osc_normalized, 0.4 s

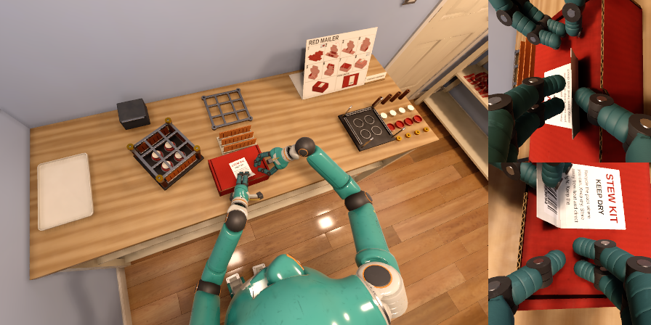R 528 -133 97, 19 56 -81, 95 11 30, 6, tips 0 -12 145, 12 11 147, -12 11 147. L 496 -55 104, 73 -45 -52, -58 -1 -81, 8, tips 0 13 145, 12 -12 147, -12 -12 147. Base. Camera 226 124 974, 35 -21 -91, -34 -94 8

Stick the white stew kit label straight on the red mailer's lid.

[0.000, 0.000, 0.000, 0.000, 0.000, 0.000, 0.84, 0.000, 0.000, 0.000, 0.000, 0.000, 0.000, 0.000, 0.000, 0.000, -0.014, -0.004, -0.025, -0.009, 0.113, 0.000, 1.00, 0.000, -0.027, 0.000, 0.000, 0.025, 0.001, 0.000, 0.023, 0.001, 0.000, 0.000, 0.000]
